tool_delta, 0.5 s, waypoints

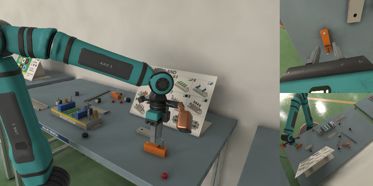R 77 397 677, 0 100 0, 50 0 87, 40. Camera 469, 1 31 95, 100 -4 0

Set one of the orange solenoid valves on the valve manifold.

R499501547
